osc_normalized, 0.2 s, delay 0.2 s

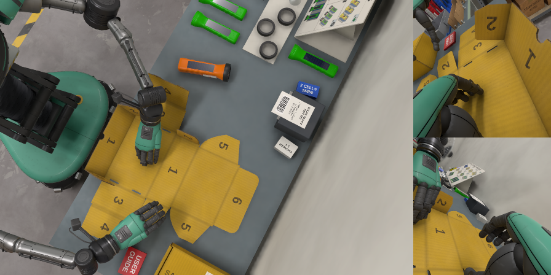R 678 -147 90, 26 48 -84, 39 74 54, 54, tips 20 16 124, 21 85 125, 4 86 125, -12 86 122, -27 88 109. L 570 43 15, 1 -1 -100, -20 98 -1, 93, tips 15 6 125, 21 -98 126, 4 -107 124, -13 -102 122, -28 -99 105. Base. Camera 829 -70 1339, -7 16 -99, 91 42 0

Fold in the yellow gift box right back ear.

[-0.002, -0.002, -0.092, 0.063, -0.035, 0.001, -0.29, 0.000, 0.000, 0.000, 0.000, 0.000, 0.000, 0.000, 0.000, 0.000, 0.000, 0.000, 0.000, 0.000, 0.000, 0.000, 0.000, 0.000, 0.000, 0.000, 0.000, 0.000, -0.63, 0.001, 0.008, -0.001, 0.000, 0.000, 0.000, 0.000, 0.000, 0.000, 0.000, 0.000, 0.000, 0.000, 0.000, 0.000, 0.000, 0.000, 0.000]
